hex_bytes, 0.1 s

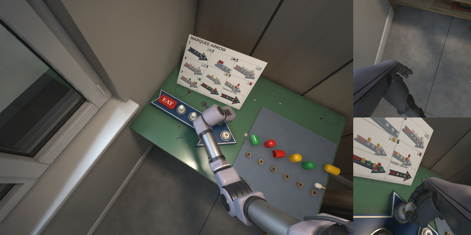R 236 838 326, 0 100 0, 87 0 50, 17, tips 15 31 124, 22 64 125, 5 63 125, -12 42 56, -28 40 52. L -159 1073 -441, 30 61 -73, 20 -79 -58, 96, tips 15 12 123, 26 -105 124, 5 -106 125, -16 -106 122, -40 -102 103. Base. Camera 1733, 0 93 36, 100 0 0

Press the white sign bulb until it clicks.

8008008007FD7F8A6EF99800800800800800800800800800800800800800800800800800800800800800000800800800800800800800800800800800800800800800800800800
